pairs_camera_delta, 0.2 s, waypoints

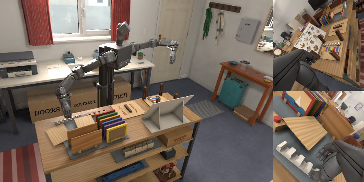R -562 200 1631, -9 87 49, 62 43 -66, 36, tips 13 15 104, 17 64 105, 3 64 105, -10 64 102, -23 66 92. L 376 -323 2175, -9 87 49, 18 -47 87, 81, tips 13 10 103, 18 -89 104, 3 -90 105, -11 -90 102, -24 -88 86. Base. Camera 1079, 9 -87 -48

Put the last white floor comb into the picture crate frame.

R: position x=-1 y=+4 z=+2 rotation rx=+0.0 ry=+0.1 rz=+0.5 grip=-1 thumb thumb_x=+0 thumb_y=+0 thumb_z=+0 index index_x=+0 index_y=+0 index_z=+0 ring ring_x=+0 ring_y=+0 ring_z=+0 little little_x=+0 little_y=-1 little_z=+0 | L: position x=+0 y=+0 z=+0 rotation rx=-0.1 ry=+0.0 rz=+0.0
